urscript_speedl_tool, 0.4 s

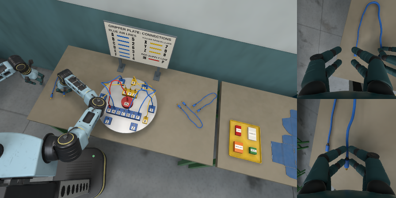R -532 1106 558, -40 92 3, 89 38 25, 1, tips 18 -6 130, 19 11 130, -19 12 129, -19 -10 129. L -674 1025 577, -4 100 7, 100 3 4, 23, tips 18 19 131, 19 -19 131, -19 -20 131, -19 20 131. Base. Camera 1939, 6 91 41, 100 -7 0

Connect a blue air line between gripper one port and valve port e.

speedl(in_tool([0.000, 0.003, -0.029, 0.55, 0.24, 0.15]), a=5) # right
rq_move(255) # right
set_thumb([0.000, 0.000, 0.000]) # right
set_index([0.000, 0.000, 0.000]) # right
set_middle([0.000, 0.000, 0.000]) # right
set_ring([0.000, 0.000, 0.000]) # right
speedl(in_tool([-0.049, 0.083, 0.132, -0.05, -0.12, 0.07]), a=5) # left
rq_move(203) # left
set_thumb([0.000, 0.000, 0.000]) # left
set_index([0.000, 0.000, 0.000]) # left
set_middle([0.000, 0.000, 0.000]) # left
set_ring([0.000, 0.000, 0.000]) # left
set_base([0.000, 0.000, 0.000])
